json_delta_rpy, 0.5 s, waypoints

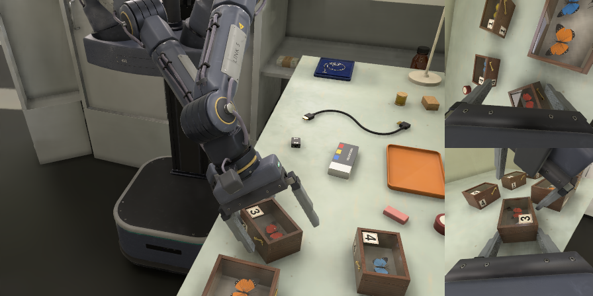R 609 386 20, 70 57 -43, 63 -78 0, 69. L 693 438 70, 16 57 -81, 17 -82 -55, 110. Camera 1175 461 561, -80 -20 -56, -24 97 -1

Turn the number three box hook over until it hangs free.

{"right": {"position": {"x": -0.3, "y": -0.1, "z": -0.5}, "rotation": {"roll": 0.2, "pitch": 0.0, "yaw": 0.0}, "grip": 0.54}, "left": {"position": {"x": 3.2, "y": 1.4, "z": 2.0}, "rotation": {"roll": 1.9, "pitch": 0.7, "yaw": -1.6}}}
